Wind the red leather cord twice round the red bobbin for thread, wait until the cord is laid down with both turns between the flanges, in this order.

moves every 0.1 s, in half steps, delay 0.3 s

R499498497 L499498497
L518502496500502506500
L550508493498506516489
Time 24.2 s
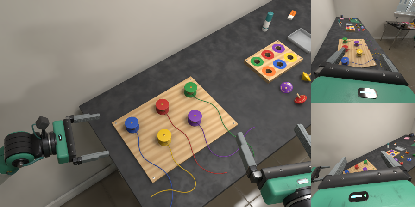C557 R548621314483513598599504516110e596692228 L454673339592525531530506405110e334714294

L579516489499512527500
L595520486497514531485
L601522486498514535500
L602522484498516535485
L600524483498516535500
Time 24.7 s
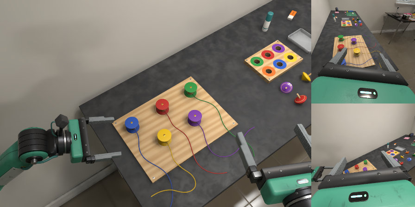C557 R548621314483513598599504516110e596692228 L469676337588540524522510403085e350714310

L597526485498514535484
L597528485498514535500
L595530484496516535487
L595532486496516535500
L592536487498514535493
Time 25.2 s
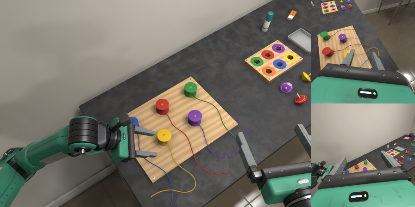C557 R548621314483513598599504516110e596692228 L496683334573567512506512401054e384706331

L590540486498514535500e617462511
L588544486498514533500
L584552486496516533500
L577560488498514533500
L565566490498514533500
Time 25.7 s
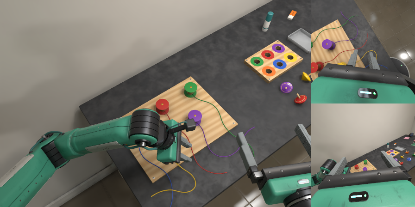C557 R549621314483513598599504516110e597692228 L521693330549587502488508401034e415695337

L552570491497512531500
L534570495498510523500
L517564495499506515500e532508478
L505544498500504506500
hold
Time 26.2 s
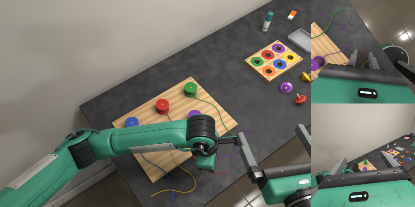C557 R549621314483513598599504516110e597692228 L537711328522598495475501403034e436687333

hold
hold
hold
hold
hold
L496496499
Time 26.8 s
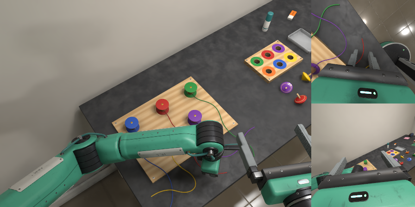C557 R549621314483513598599504516110e597692228 L538717328519598495473500404034e438689331

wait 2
L496500499500500500491
L494514498
L492528497
L492534497
L495530496
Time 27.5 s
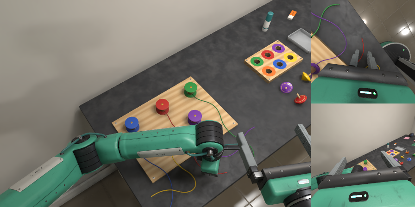C557 R549621314483513598599504516110e597692228 L538718328519598495473500404025e437689331

L495524496
L496518499
L498510499
hold
hold
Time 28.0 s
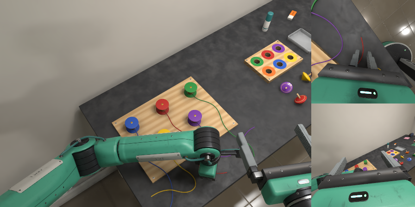C557 R548621313483513598599504516110e596692228 L537724327519598495473500404025e435692330

L498508499
L498504499500500500475
hold
hold
hold
L497500501
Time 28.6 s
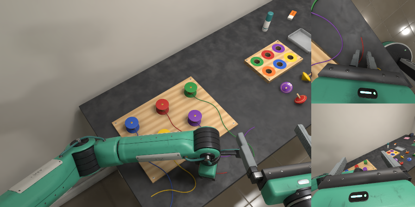C557 R548621313483513598599504516110e596692228 L537724327519598495473500404003e436692330

L492476505500498500500
L482448508501496498500e491488512
L469418510501492492500e476490519
L454408509501486485500
L442404508500482483500
L432406505500480483500e436484534
